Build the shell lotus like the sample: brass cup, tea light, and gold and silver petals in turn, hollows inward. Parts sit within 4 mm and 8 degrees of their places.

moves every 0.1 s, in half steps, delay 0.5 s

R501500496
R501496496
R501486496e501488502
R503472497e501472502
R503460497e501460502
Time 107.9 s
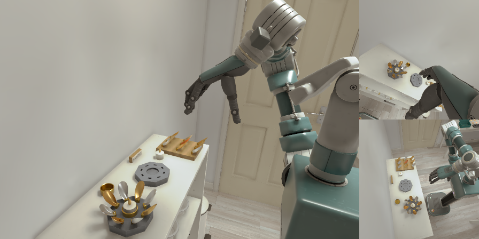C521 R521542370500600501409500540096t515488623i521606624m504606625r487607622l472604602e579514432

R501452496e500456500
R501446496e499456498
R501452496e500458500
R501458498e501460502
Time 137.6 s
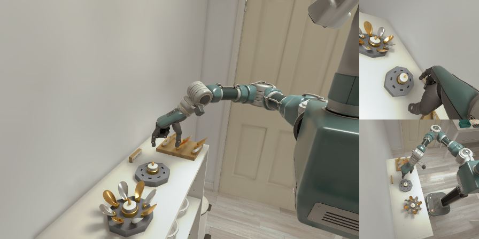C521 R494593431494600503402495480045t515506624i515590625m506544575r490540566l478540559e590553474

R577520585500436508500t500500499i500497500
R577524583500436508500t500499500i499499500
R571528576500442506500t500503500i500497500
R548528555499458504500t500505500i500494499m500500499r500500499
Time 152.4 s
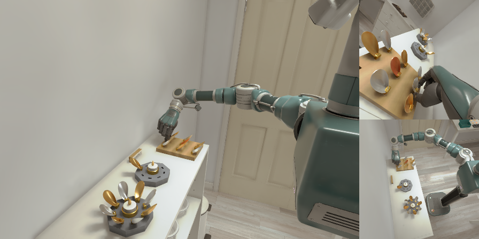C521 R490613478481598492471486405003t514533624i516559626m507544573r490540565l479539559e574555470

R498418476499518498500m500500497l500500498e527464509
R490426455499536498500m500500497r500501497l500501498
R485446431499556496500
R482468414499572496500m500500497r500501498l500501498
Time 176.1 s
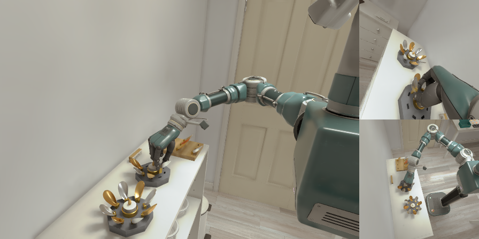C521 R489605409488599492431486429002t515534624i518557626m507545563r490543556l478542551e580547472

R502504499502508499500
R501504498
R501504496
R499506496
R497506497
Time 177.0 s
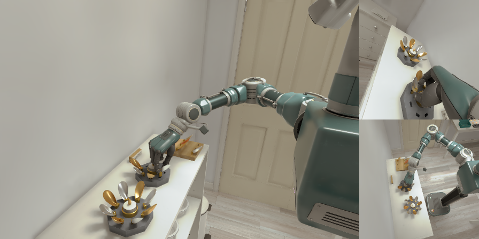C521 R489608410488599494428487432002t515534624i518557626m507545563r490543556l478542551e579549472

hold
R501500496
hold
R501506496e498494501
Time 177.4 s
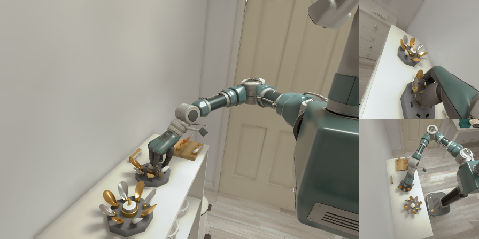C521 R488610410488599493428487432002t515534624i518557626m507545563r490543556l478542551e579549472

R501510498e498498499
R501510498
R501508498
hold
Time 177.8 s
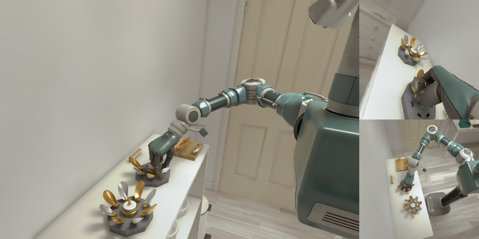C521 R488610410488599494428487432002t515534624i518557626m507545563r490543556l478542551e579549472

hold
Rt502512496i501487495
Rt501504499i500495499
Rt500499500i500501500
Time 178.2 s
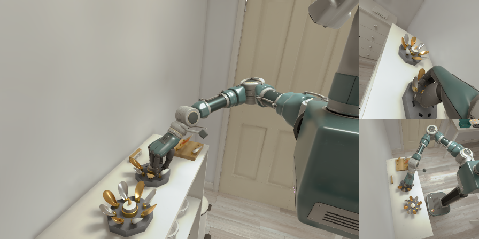C521 R488612410488599493428487432002t516534624i518557626m507545563r490543556l478542551e579549472

Rt500498500i500501500
R501500496t500497500i500501499
Rt500497500i500501499
Rt500493500i500506499m500500502r500499501l500499501
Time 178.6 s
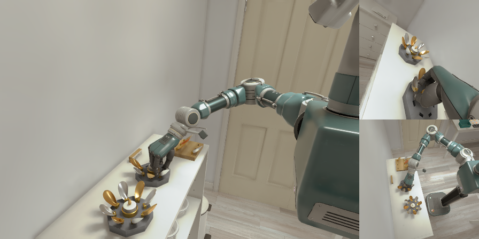C521 R488612410488599494428487432002t516534624i517557626m507545563r490543556l478542551e579549472

Rt500492501i499506500m500499505r500499502l500500503
Rt500492501m500498507r500498506l500499504
Rt500493501i498503500m500499508r500499504l501498506
Rt500493501i498503500r500497504
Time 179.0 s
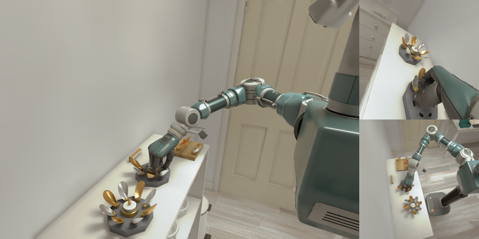C521 R488612410488599494428487432005t515533624i517560626m507545563r490543556l478542551e578549472

Rm500500502r500499505l501500502
R501500498i498503501m499500502l500500502
R502500499t500495502
R502500501
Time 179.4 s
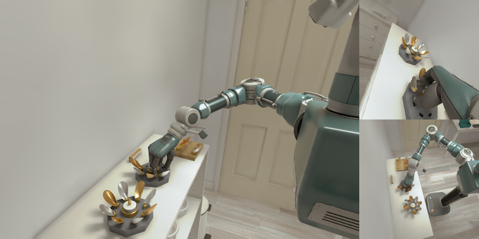C521 R488612410488599494428487432010t515529624i517564625m507544568r490542558l478542554e578549472

R501500502m500500501r500500501
R499498504t499496501l501499501
R498490507t498497500
R497478505
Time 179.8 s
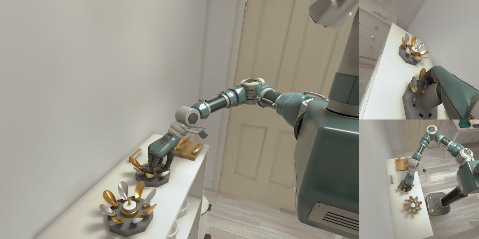C521 R488612410488599494428487432013t515526624i515565625m507543573r490540564l479540558e578549472

R498462501t499504499i500498499
R502452499t500505499
R506438521502494501500
R510434553502488501500t501503500
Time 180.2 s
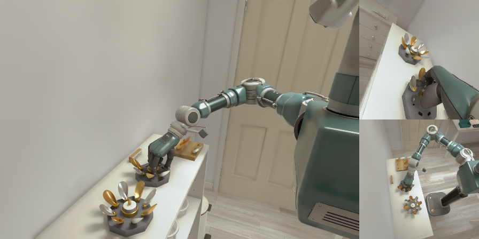C521 R488612410488599494428487432015t516525625i515567626m506543574r490540566l478540559e579549472

R516444587503482503500
R518462611503478503500e541504505
R517476622503476503500e532504504
R515482622504476505500e517504502
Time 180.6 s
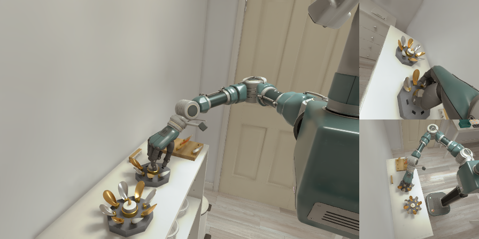C521 R488606412488599494428487432016t514524625i515567625m506543574r490540566l479539560e580547472

R515492622504474505500
R517504622504474505500
R517516622504476505500
R516524620503476503500e457512495
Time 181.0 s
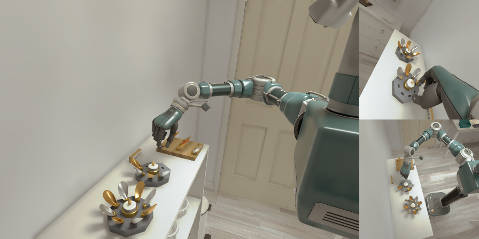C521 R491593430487599494437487423012t515528625i515566625m506543574r490540566l479539560e589546474

R514526612503478503500e444506493
R511526599503480503500
R506526569503486503500
R503528534504492501500
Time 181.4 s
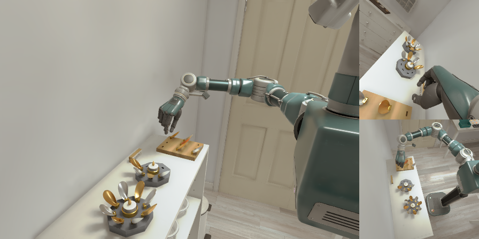C521 R493591454484598493451486414011t515528625i515566625m506543574r490540566l479539560e591548474

R501518512
R502506499502500499500
hold
hold
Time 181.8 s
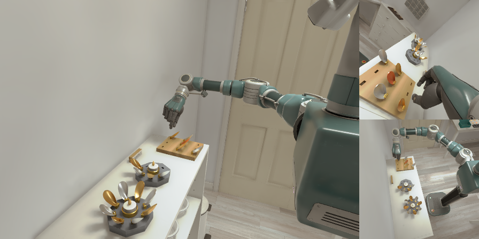C521 R496597483481598491469485406011t515528625i515566625m506543574r490540566l479539560e581550472

R496512499
R490528503
R490540501
R495544497
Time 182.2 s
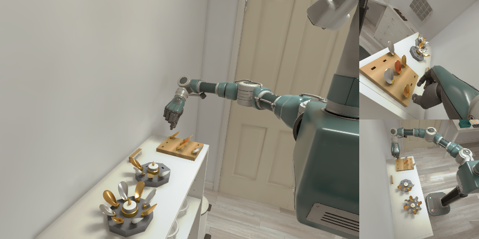C521 R496601488481598491472486405011t515528625i515566625m506543574r490540566l479539560e576552471

R501540496
R505530495
R505514495
hold
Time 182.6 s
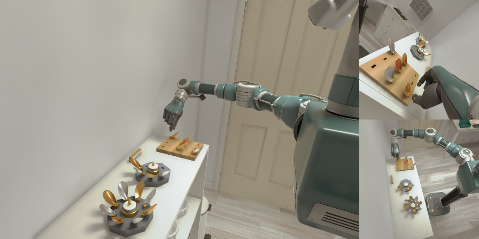C521 R495604489481598491472486405011t515528625i515566625m506543574r490540566l479539560e573554470

R503502495
hold
Rt501503500i500499501
R502504493t501505500i501496501
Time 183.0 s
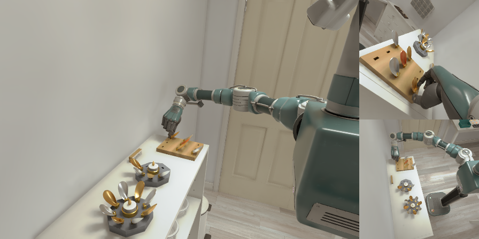C521 R494612489481598491472486405011t515528625i515566625m506543574r490540566l479539560e571558469

R502506493
Rt501506500i501493500
R500506492t501506500i500493500
hold
R500506494t502507498i501493497m500500499r500500499l500500499
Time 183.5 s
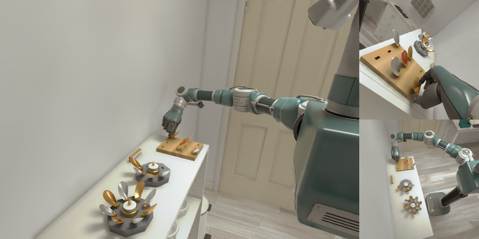C521 R494613489481598491472486405010t514529625i515566626m506543574r490540566l479539560e571558469

Rt502512495i502487494m500500497r500500497l500500497
R501504496t503518493i503482492
R502488493t503517494m500500497r500500497l501500497
R502468493i503484494m500500497r500500497l501501497e500484500
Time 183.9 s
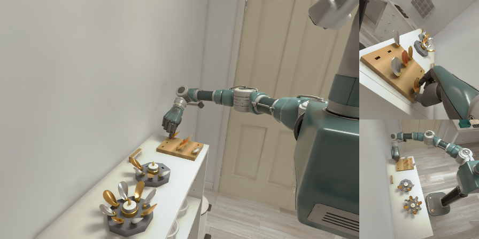C521 R495613489481598492472486405004t514533625i516561627m506543574r490540566l479539560e572558469

R503440495m500500497e502472501
R502422491m500500497r500500497l500500498e499464504
R501418475499498498500m500500497r500500497l500500498
R499420451499494498500
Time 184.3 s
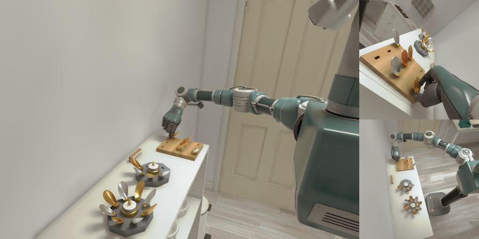C521 R494613489481598491472486405001t514535624i516558625m506544572r491540563l479539557e571558469

R498440418499490496500m500500497r499501498l500501498
R498462393498486494500
R496474381498484494500m500500497r499501498l500501498e511492503
R494480379496484495500
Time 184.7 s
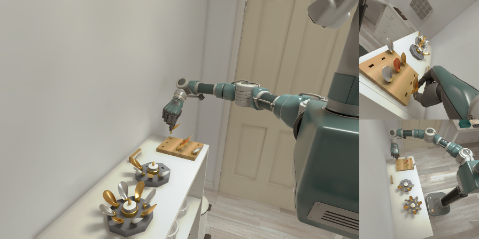C521 R494603488481598491472486405001t514535624i516558625m506544569r491540561l479540555e573553470

R496490379496484495500
R496502379498486494500m500501499r500502499l500501499
R496510379498486494500
R496518379498484494500e469498494
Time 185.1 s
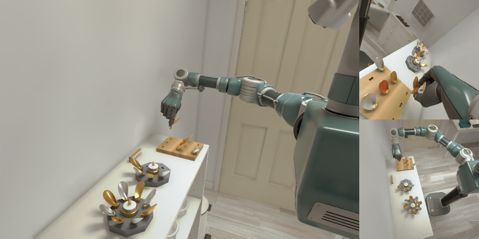C521 R494589469485598490480487403001t514535624i516558625m506544565r490540558l479540552e578548472

R496524381499484496500e464498491
R496530389499486496500e463510487
R499554421497490497500e470520490
R500572461
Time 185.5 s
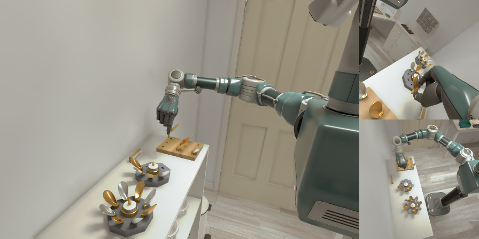C521 R493588447490599488489486402001t514535624i516558625m506544564r490541556l478541551e578548472

R501564487
R503546495500500500500
R503524497
hold
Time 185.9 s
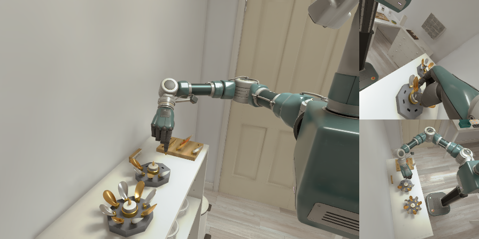C521 R492593422496599486500486401002t514535624i516558625m506545563r490542556l478542551e570548469

hold
hold
R502502499498502501500
R500504500496506501500
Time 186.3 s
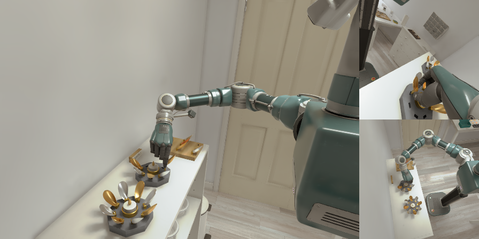C521 R492607417497599485502485401002t514535624i516558625m506545563r490542556l478542551e568554468

R499506498
R501506496
R500504494
R498504494
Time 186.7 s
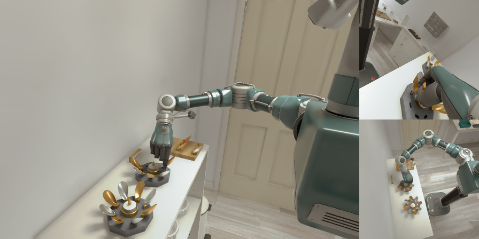C521 R492607417497599485502485401002t514535624i516558625m506545563r490542556l478542551e568554468

R501506496
R501508498
hold
hold
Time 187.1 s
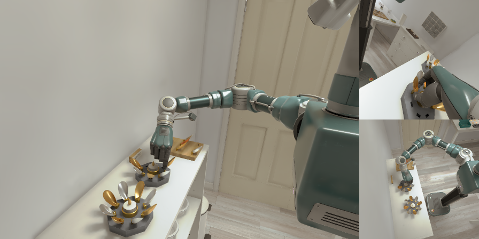C521 R492609417496599484499483401002t514535624i516558625m506545563r490542556l478542551e569555468

hold
R501504496
R501510496
R501510498
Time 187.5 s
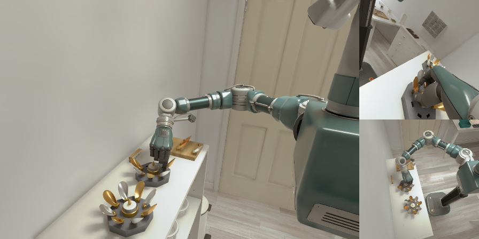C521 R492610417496599484499484401002t514535624i516558625m506545563r490542556l478542551e568556468

R501508498
hold
hold
Rt502508498i501492498
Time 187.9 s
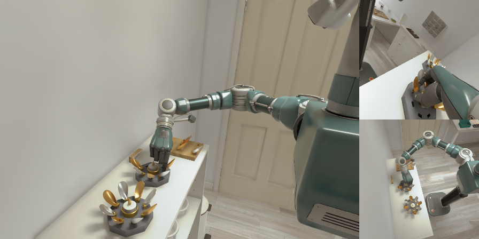C521 R492611416496599484499484401002t514535624i516558625m506545563r490542556l478542551e568556468

Rt501500500i500499500
Rt500499500i500501500
Rt500498500i500501499
Rt500497500i500501499
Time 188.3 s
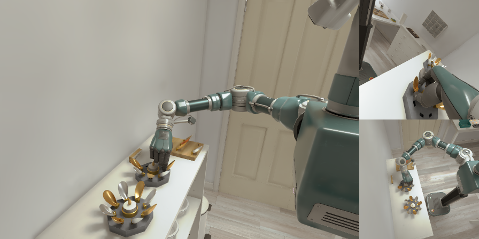C521 R492612417496599484499484401002t514535624i516558625m506545563r490542556l478542551e568557468

Rt500496500i500502499
Rt500494501i500503500
Rt500493501
Rt500493501
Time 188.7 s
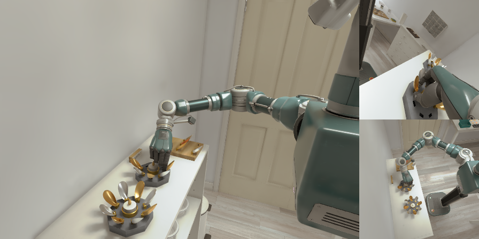C521 R492612416496599484499484401004t514534624i516561626m506545563r490542556l478542551e568557468

Rt500492501
hold
R502500499t500493501
Rt500493501
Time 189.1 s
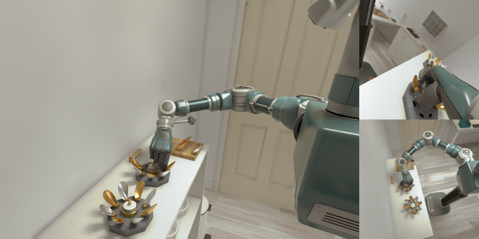C521 R492612416496599484499484401006t514533623i516563625m506545563r490542556l478542551e568557468

R502500501t500493501
R498498501
R494498502t500495501
R492492500t500496501
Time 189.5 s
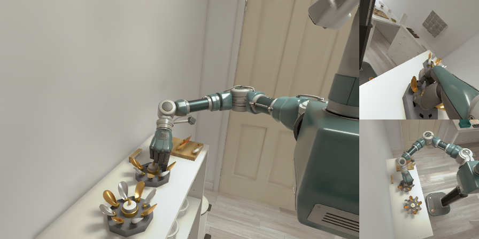C521 R492612416496599484499484401008t514531623i516564625m506545563r490542556l478542551e568557468

R492484500t500498501
R496470499t500502500m500499503r500499502l500499501
R501458498t500504500i499501500m500499506r500497503l501498505e501478502
R507446502501512502500r500498506l500499504e519474509
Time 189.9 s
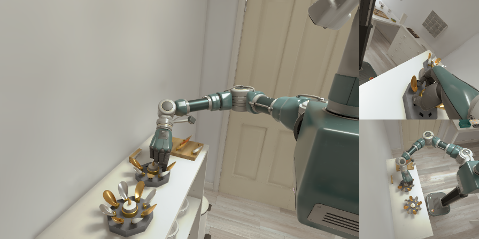C521 R492612417496599484499484401012t514527624i516564625m506545563r490542556l478542551e568557468

R512440515502532501500t500502500m500500504r500499504l501498504e547470518
R517448533502554501500m500501504r500500503l500499504e580472526
R520466544505574503500r500500502l501499504e598476525
R520480549504584501500m500500502r500500502e605480519
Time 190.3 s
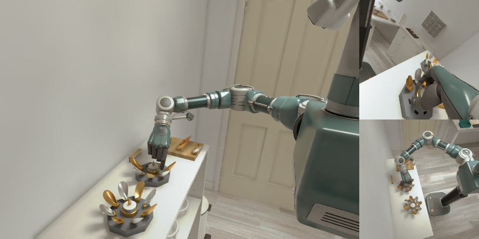C521 R490608418496599484499484401014t514525624i516564625m506544565r490542557l478541551e567556468

R520484549504586501500m500500502r500500502e596480511
R517486547506586500500r500500502l500500501e584476504
R516486543506582498500t501500500m500500502r500500502e566480500
R514488544503580497500
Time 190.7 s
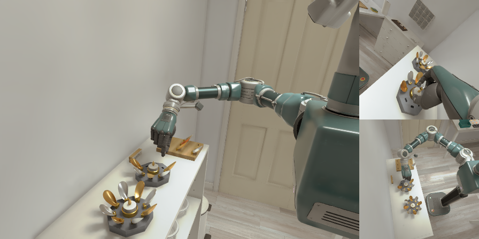C521 R492597423491599487470485406012t514528624i515566625m507544571r490540562l478539557e577549471

R515492546503582497500
R514494550505586496500
R514494552505588496500
R512496553503588497500
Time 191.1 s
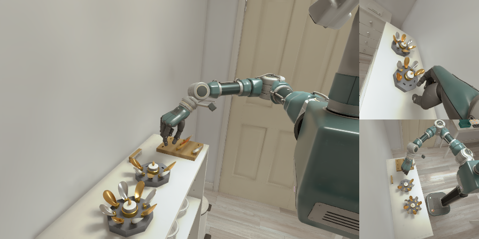C521 R496594434486599498424488436012t514528624i515566625m507544573r490540564l479539559e598544474

R512500553503588495500
R513504555502588493500e454488500
R513506555502590493500e448486500
R513508555500590494500e439490496
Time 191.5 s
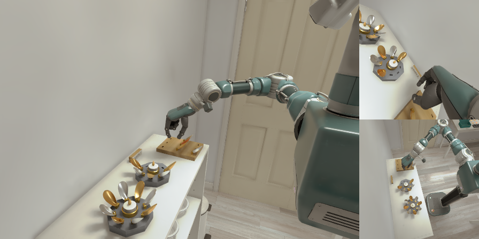C521 R499592445490599508401491490012t515528624i515566625m507544574r490540565l479539559e605543474

R513512556500588494500e438494494
R514514558498588492500
R516514558498588492500
R515514554498588494500
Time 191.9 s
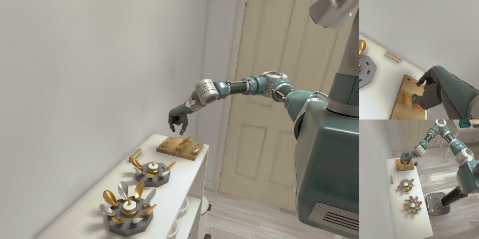C521 R502592459501599512420494559012t515528624i515566625m507544574r490540565l479539559e599542474

R516514550496582495500e452508490
R514514542497570497500e464502491
R512518528498548499500e476508494
R508518514499526498500
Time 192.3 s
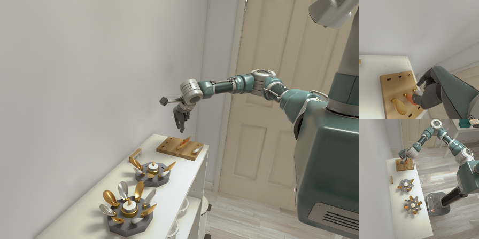C521 R505595471511599506473497596012t515528624i515566625m507544574r490540565l479539559e587540473

R505512503
R503504497500502500500
hold
hold
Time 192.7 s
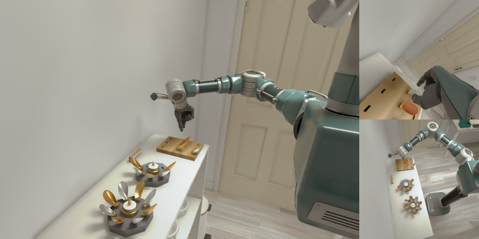C521 R508598482514599496528500596012t515528624i515566625m507544574r490540565l479539559e577541471

R503512497
R505528496
R509542493
R511546493
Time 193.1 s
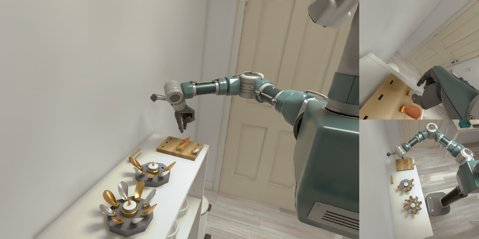C521 R509600483515599494535500594012t515528624i515566625m507544574r490540565l479539559e575543471

R509540493
R507530494
R505516495
hold
